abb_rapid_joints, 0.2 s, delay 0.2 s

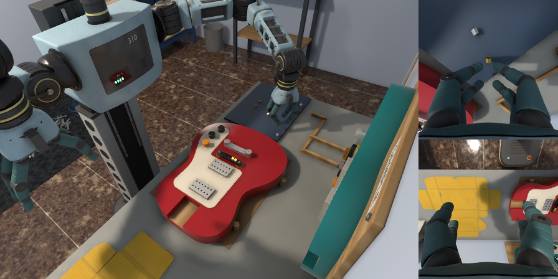R joints 0 108 28 113 -61 107 122, 354 -360 321, 0 0 -100, 0 100 0, 112, tips 19 -66 131, 19 66 131, -19 66 131, -19 -66 131. L joints 96 55 -111 92 -86 73 82, 508 292 49, 1 -2 -100, 70 72 -1, 16, tips 19 16 131, 19 -16 131, -19 -16 131, -19 16 131. Torso joints 677. Base. Camera 776 -415 684, -47 53 -71, 80 60 -7
T_ROB_R: MoveAbsJ [0.0,108.2,28.2,113.2,-61.0,106.7,122.2], vmax, fine, tool0;
T_ROB_R: g_MoveTo 111.7;
T_ROB_R: Set_thumb [18.6,-65.9,131.1];
T_ROB_R: Set_index [18.6,65.8,131.2];
T_ROB_R: Set_middle [-18.6,65.7,131.2];
T_ROB_R: Set_ring [-18.6,-65.8,131.2];
T_ROB_L: MoveAbsJ [96.4,54.7,-111.3,91.7,-86.2,72.8,81.6], vmax, fine, tool0;
T_ROB_L: g_MoveTo 16.0;
T_ROB_L: Set_thumb [18.6,16.0,130.7];
T_ROB_L: Set_index [18.6,-16.1,131.4];
T_ROB_L: Set_middle [-18.6,-16.1,131.1];
T_ROB_L: Set_ring [-18.6,15.9,130.9];
Set_torso [677.1];
Set_base [0.0,0.0,0.0];

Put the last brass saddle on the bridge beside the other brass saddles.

T_ROB_R: Set_thumb [18.6,-65.8,131.2];
T_ROB_R: Set_index [18.6,65.7,131.2];
T_ROB_R: Set_ring [-18.6,-65.7,131.2];
T_ROB_L: MoveAbsJ [96.0,54.9,-111.4,91.7,-86.7,72.2,82.7], vmax, fine, tool0;
T_ROB_L: g_MoveTo 15.7;
T_ROB_L: Set_thumb [18.6,15.9,130.7];
T_ROB_L: Set_index [18.6,-16.0,131.4];
T_ROB_L: Set_middle [-18.6,-16.0,130.9];
T_ROB_L: Set_ring [-18.6,16.2,131.0];
Set_base [0.2,0.0,0.0];
